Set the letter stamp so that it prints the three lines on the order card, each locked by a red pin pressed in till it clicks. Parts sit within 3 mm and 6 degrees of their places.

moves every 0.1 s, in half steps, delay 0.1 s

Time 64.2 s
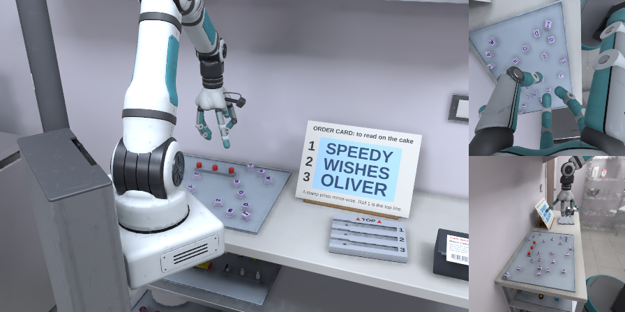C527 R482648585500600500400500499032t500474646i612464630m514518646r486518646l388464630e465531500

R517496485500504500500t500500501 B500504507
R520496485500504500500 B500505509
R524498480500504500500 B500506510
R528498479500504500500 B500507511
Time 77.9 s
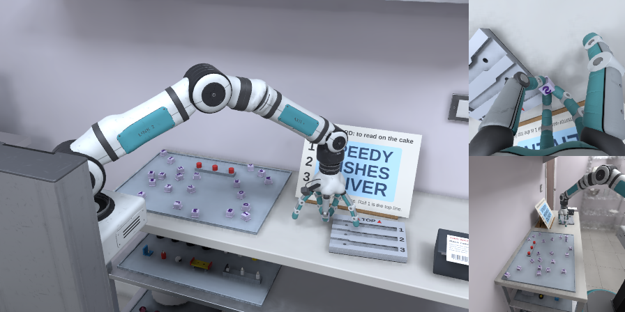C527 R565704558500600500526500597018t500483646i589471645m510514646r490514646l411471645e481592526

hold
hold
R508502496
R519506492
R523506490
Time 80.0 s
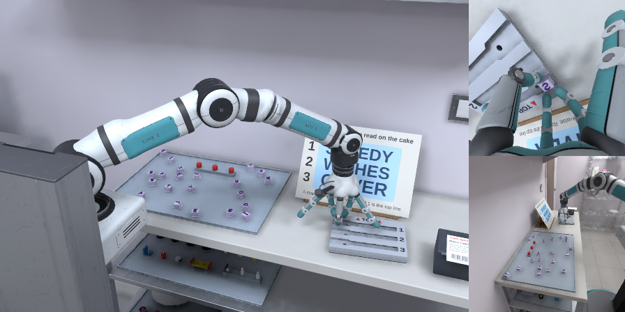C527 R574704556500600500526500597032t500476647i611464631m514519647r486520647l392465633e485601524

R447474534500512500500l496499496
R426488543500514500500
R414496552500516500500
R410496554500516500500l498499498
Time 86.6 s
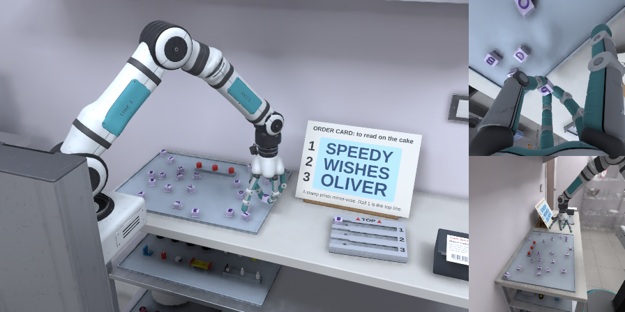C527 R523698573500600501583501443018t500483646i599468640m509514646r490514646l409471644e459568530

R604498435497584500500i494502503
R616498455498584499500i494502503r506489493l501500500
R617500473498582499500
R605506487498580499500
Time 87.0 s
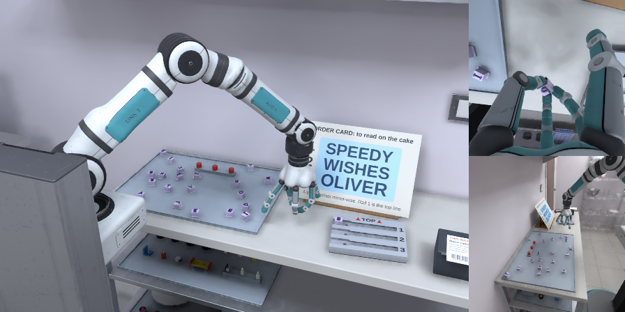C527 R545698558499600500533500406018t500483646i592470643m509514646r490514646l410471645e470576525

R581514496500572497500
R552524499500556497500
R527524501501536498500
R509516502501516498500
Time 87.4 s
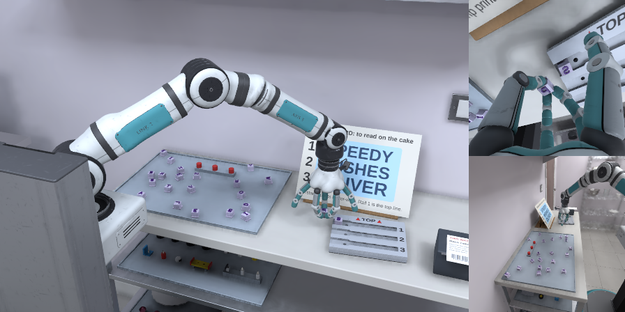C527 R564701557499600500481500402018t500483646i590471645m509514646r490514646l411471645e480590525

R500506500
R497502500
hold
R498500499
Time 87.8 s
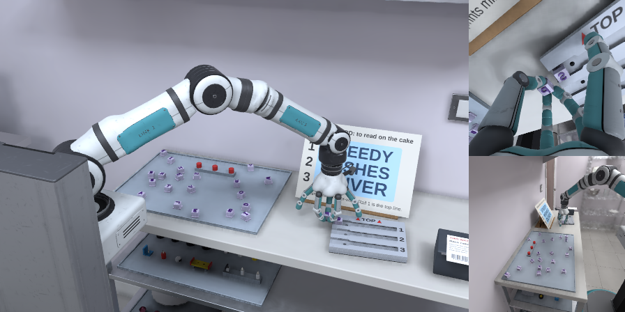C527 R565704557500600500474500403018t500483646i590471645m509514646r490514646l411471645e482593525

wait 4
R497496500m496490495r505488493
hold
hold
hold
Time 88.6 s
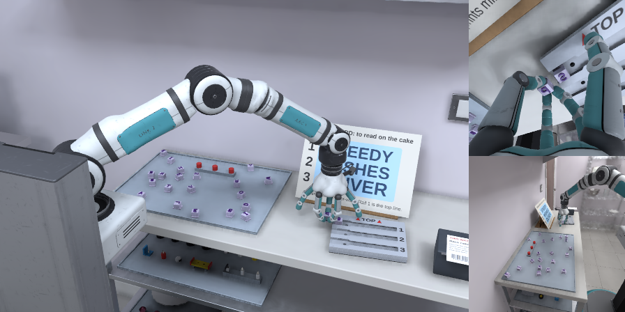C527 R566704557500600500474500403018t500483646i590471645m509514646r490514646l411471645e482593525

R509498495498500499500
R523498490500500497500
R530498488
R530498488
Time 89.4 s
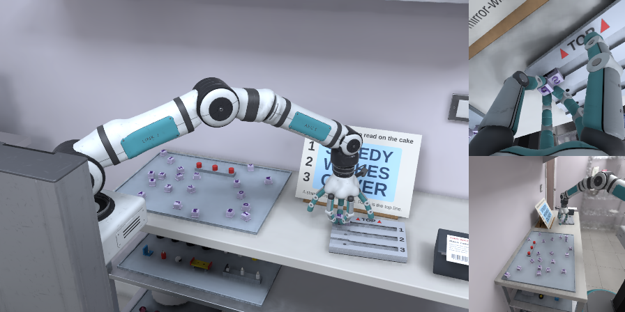C527 R575704555501600500474500403018t500483646i590471645m509514646r490514646l411471645e485601524

R494502501r499501500
R495500503m501501500r499501500
R497498503500500500500t500500499r499501500
Rt500497500m502502500r498502500
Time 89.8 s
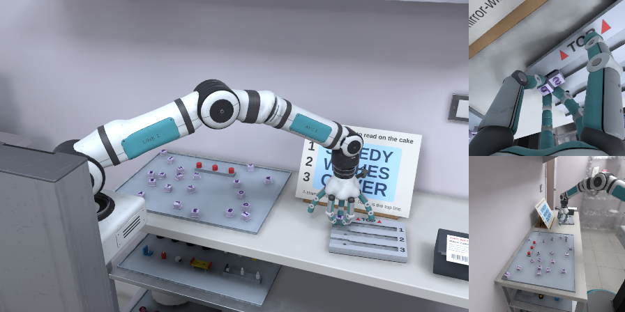C527 R574705555500600500474500403021t500481646i590471645m510515646r489515646l411471645e486602524

Rt500496500m503503500r498503500
Ri503499499r498503500l497499499
Ri512496493m502502500r498502500l488496493
R497498497i513496492l487496492
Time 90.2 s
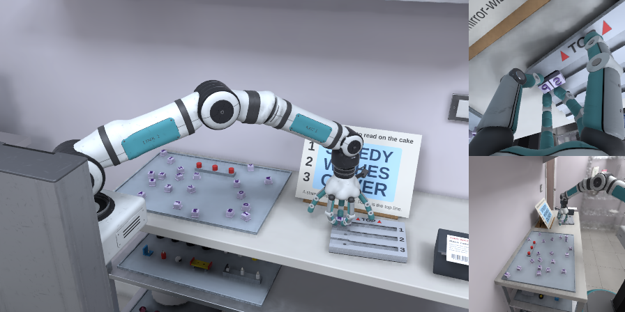C527 R575705555500600500474500403028t500477646i591470644m512518646r487518646l410471645e486602524

R497496497i515495490m501501500r499501500l487496492
R496488499i512496491l489496492
R493478502i508497493l490497492
R478470511i504499496
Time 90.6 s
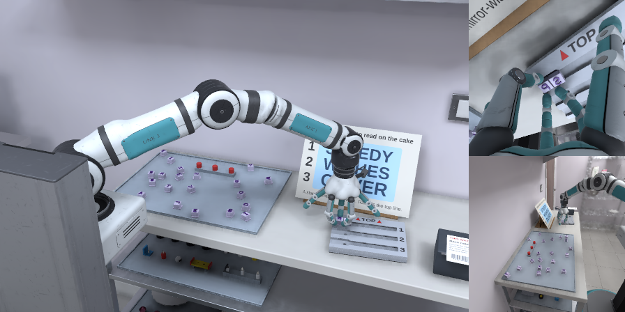C527 R574705555500600500474500403031t500477646i608465633m514519646r486519646l394466635e486602524

R457466522i504499496
R426474538i504499496l498499498
R403488550
R388496559
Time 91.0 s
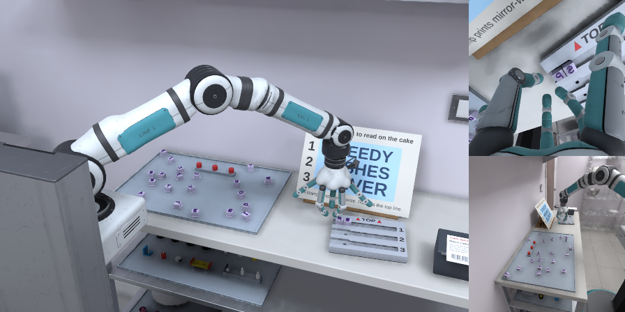C527 R566699560500600500474500403031t500477646i609465633m514519646r486519646l388464630e480591526

R383498562
R381498561
R381498561
R383496562500498503500
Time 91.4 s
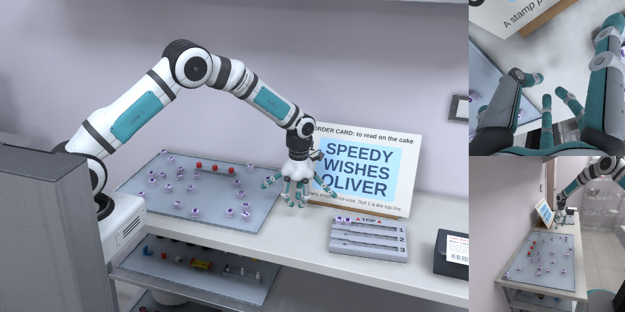C527 R541699573501600500474500403031t500477646i609465633m514519646r486519646l388463629e468578532

R383496562500492503500
R383498562502472501500
R383498562500448500500
R384498561500428500500
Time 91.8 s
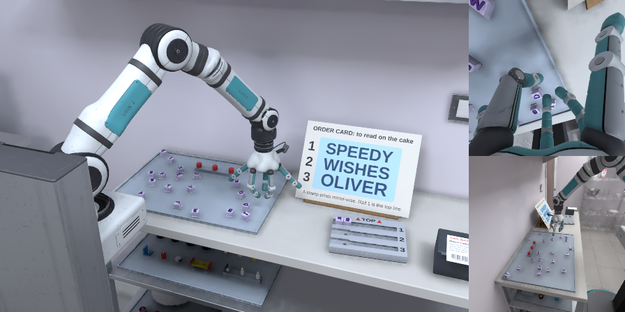C527 R516699587500600500484500401031t500477646i609465633m514519646r486519646l388463629e456570538

R384498561500414503500
R384498561500408503500
R383498562502408501500
R383500562502408501500
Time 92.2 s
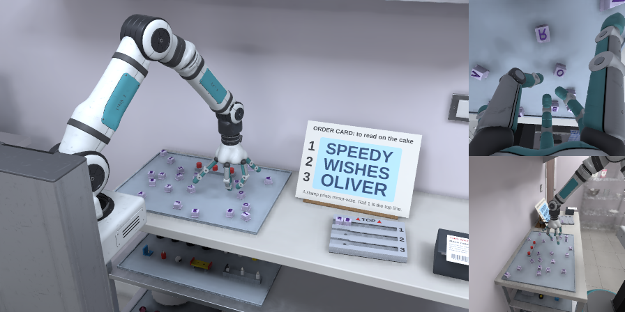C527 R491699600500600500543499410031t500477646i609465633m514519646r486519646l388463629e444565543

R384498561500406503500
R384498561499406502500
R384498561502408501500
R386498562502408501500
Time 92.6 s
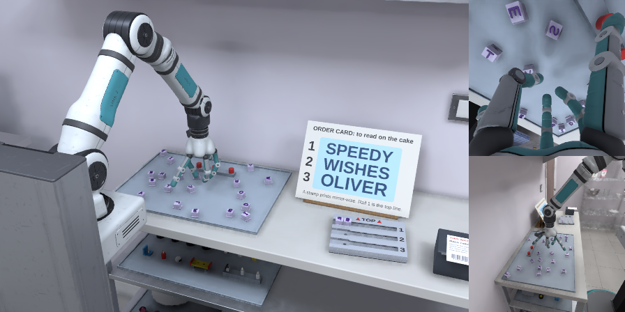C527 R465699614501600499591499459031t500477646i609465633m514519646r486519646l388463629e433564549

R387498560500408503500
R392498557500408503500
R399500552502408501500
R411498546502406501500
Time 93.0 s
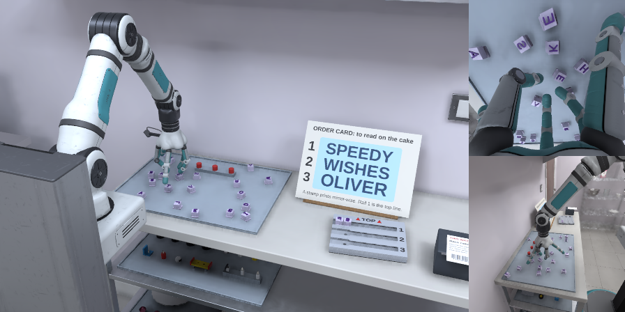C527 R441699627500600499596500527031t500477646i609465633m514519646r486519646l388463629e422566556

R426498541502406501500
R445500530499410502500
R461504520499414502500
R476510511502432501500
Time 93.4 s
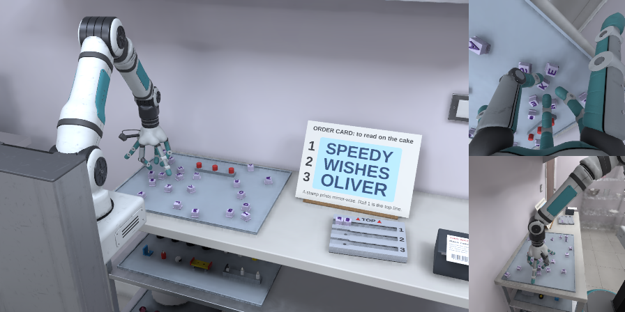C527 R424699637501600499557500582031t500477646i609465633m514519646r486519646l388463629e414569560

R486516504502452501500
R494512501502474501500
R498506499
hold
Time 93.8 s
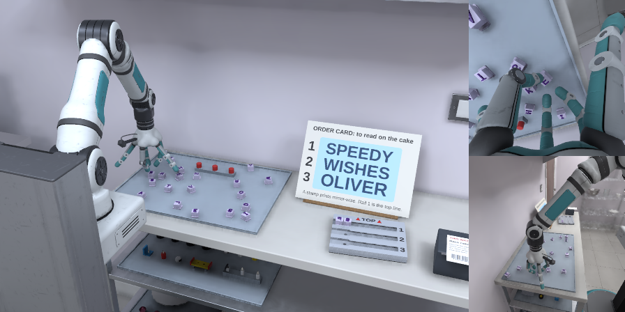C527 R420702639500600500522500598031t500477646i609465633m514519646r486519646l388463629e413572562

R503500497
hold
R501498498500500500500
hold
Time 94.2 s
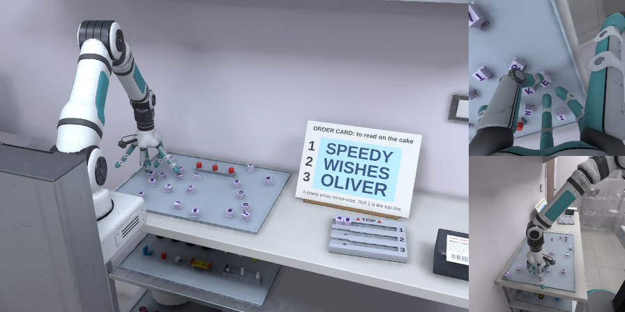C527 R420703639500600500521500598031t500477646i609465633m514519646r486519646l388463629e413572563

hold
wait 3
R504500495
hold
R504498495
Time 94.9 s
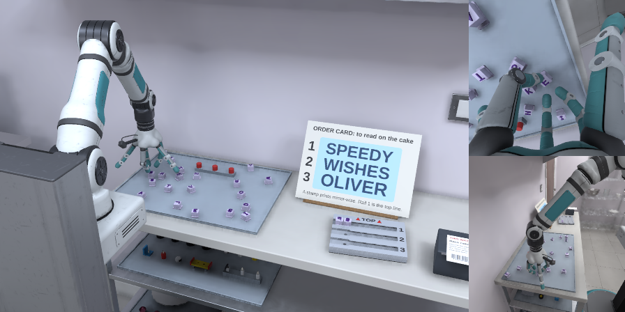C527 R420703638500600500521500598031t500477646i609465633m514519646r486519646l388463629e413572563

hold
hold
R500502497500498500500
R498510496500496500500
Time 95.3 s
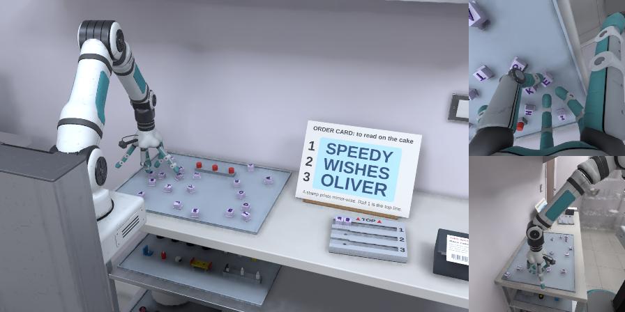C527 R421703638500600500521500598031t500477646i609465633m514519646r486519646l388463629e413572563

R498520496500496500500
R501528496m499499500r501499500
R501524498t500501500
R500514497t500505498i502499498m497496498r503496498l503501503
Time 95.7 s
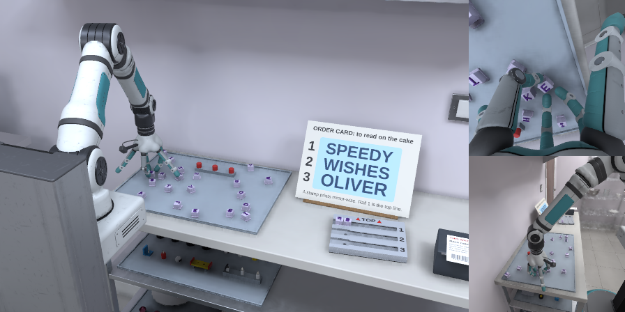C527 R420708638500600500519500598031t500477646i609465633m513519646r486519646l388463629e413574564

R500504497t500502500i504499496m499498500r501498500l499500500
Rt500503501m498497501r502497501
hold
Rt500503500m498497500r503496500
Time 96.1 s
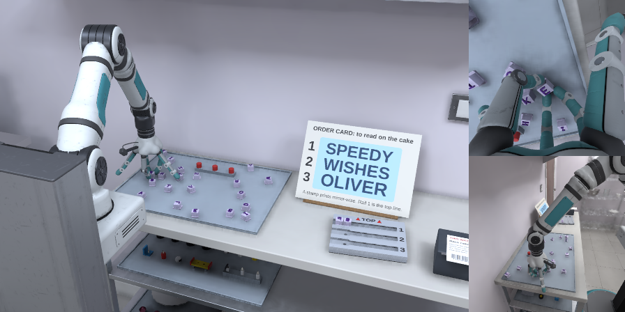C527 R420709638500600500519500598024t500480646i609465633m512516647r488516647l388464630e413575565

Rm499499499r501499499
Rt500506497i503499497m497496497r503495497l501500500
Rt500507496i500500499m497495497r504494496l502501502
R503496497t500508496i499500501m496494497l504501503
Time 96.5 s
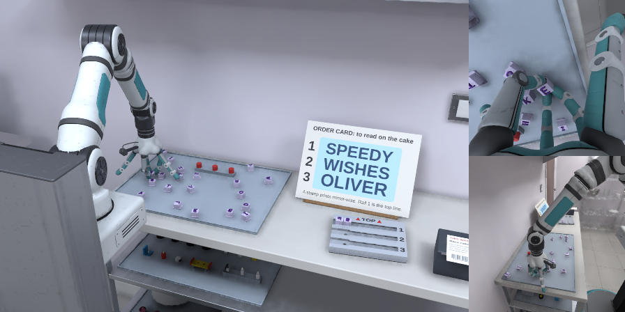C527 R420709638500600500519500598020t500482646i609465633m510514646r489515646l390464632e413575565

R503488497i498500501r504493497l503501502
R505474497t500508496i499500501m496493497l503501503
R517454488t500509495i498501502m496493496r505492496l506502505
R539444475t500510495i495502503m496492496r505492495l506502505
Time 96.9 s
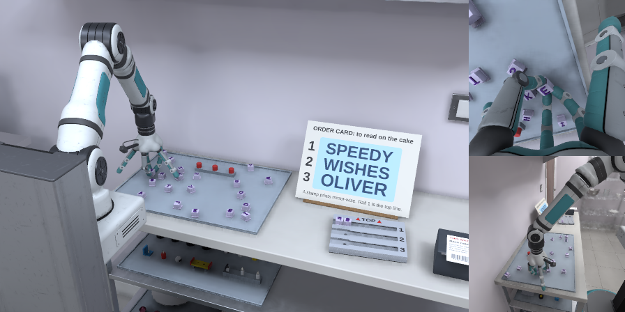C527 R421706638500600500519500598018t500482646i606466635m509514646r490514646l394466635e413574564

R571454460t500511494i497501502m495492495r505491495l504501503
R598474446t500512494i496501503m495491495r506491494
R614490435t500513493i493502504m495491494r506490494
R619496432500502500500i494502504
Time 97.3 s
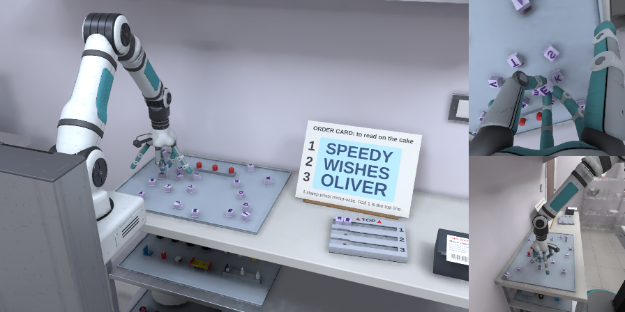C527 R438698629500600500519500598018t500482646i602467639m509513646r490514646l400468640e419566556

R622498432m495490494l499500499
R622498432i496501502
R621498430498502499500
R621498430
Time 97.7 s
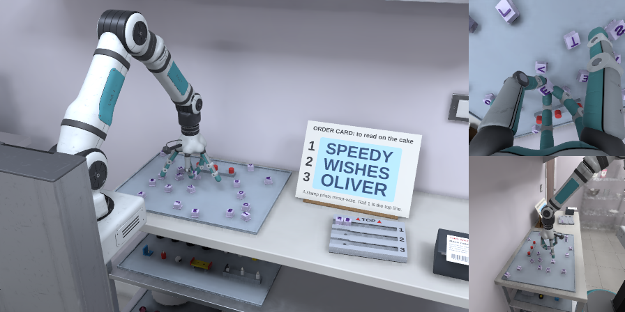C527 R464698614499600500520500598018t500483646i595469643m509513646r490514646l403469642e431564549

R622498432i497501501l497499498
R622498432500502497500
R621500433i497501501
R619500432500502500500
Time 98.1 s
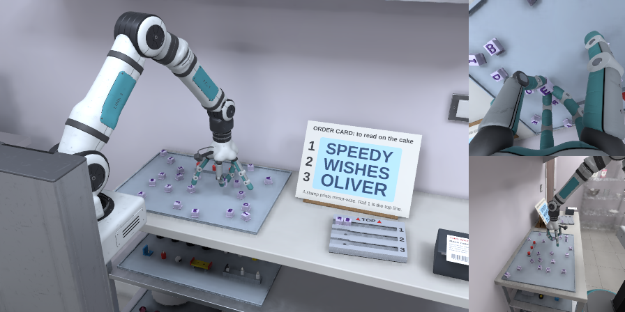C527 R490698600500600500521500598018t500483646i591470644m509513646r490514646l403469642e442564543

R619498432500502500500
R622498432
R621498433498502499500
R619498432r505489493
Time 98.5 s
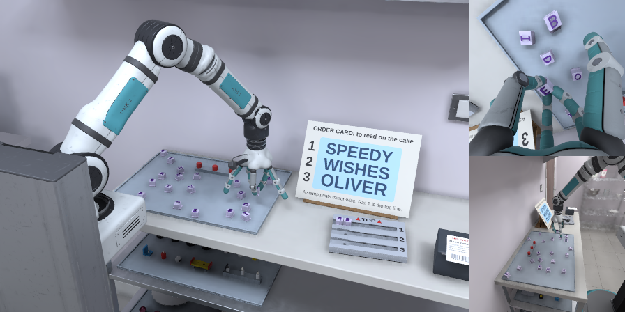C527 R516698585499600500522500597018t500483646i589471645m509513646r490514646l403469642e455568537

R619498432500502497500
R618498433
R611498436
R605498441498502499500
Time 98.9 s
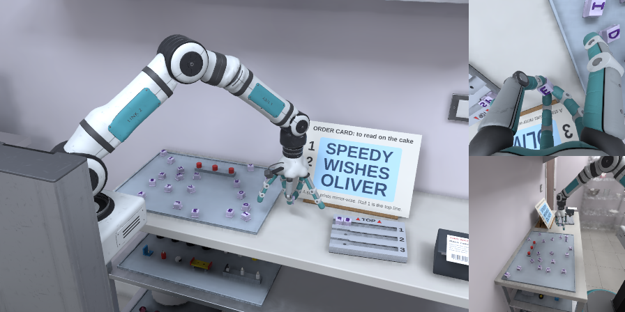C527 R542698571499600500523500597018t500483646i589471645m509513646r490514646l403468642e467576531

R590498449
R575500458501502498500
R558504467501502498500
R540510476
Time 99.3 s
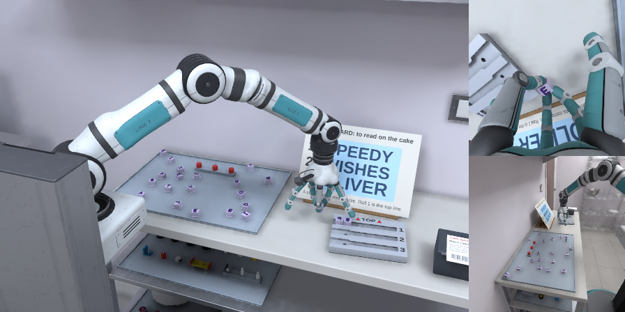C527 R561698561499600500525500597018t500483646i589471645m509513646r490514646l403468642e477587527

R523520485
R512526492
R504520495m496489494r505489494
R500510497
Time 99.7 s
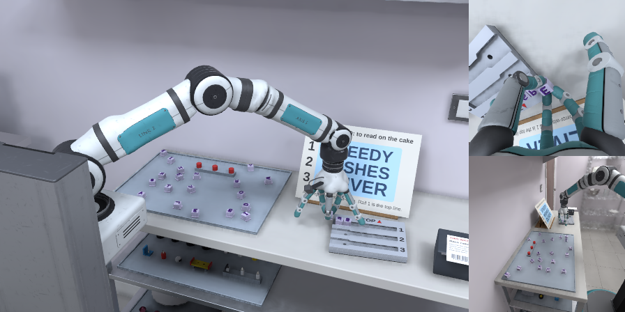C527 R567703558499600500525500597018t500483646i589471645m509513646r490514646l402468642e482593525

R498502499500502497500
hold
R496498499500500500500
hold
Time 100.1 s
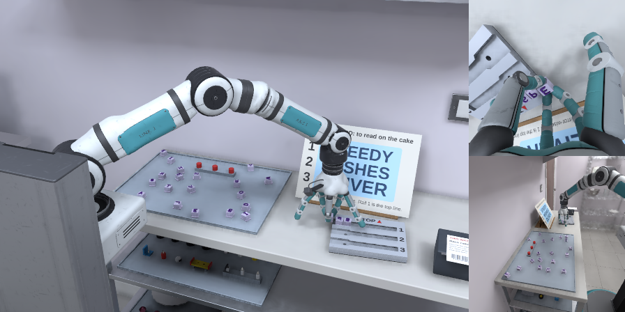C527 R567704558500600500526500597018t500483646i589471645m509513646r490514646l402468642e482594525

hold
hold
R497498500
hold
R496498502
R493498502r504488494
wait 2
